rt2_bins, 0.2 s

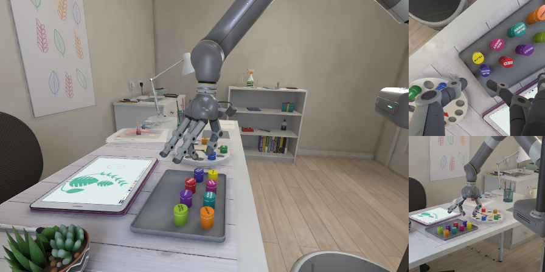R 605 225 94, 1 5 -100, 25 97 5, 41, tips 0 -33 175, 30 124 157, 0 31 178, -30 122 159. Base. Camera 323 730 323, 46 -84 -30, -87 -49 3

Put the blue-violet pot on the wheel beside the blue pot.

0 126 142 122 127 128 117 186 128 128 128 128 128 128 128 128 128 128 128 128 128 128 128
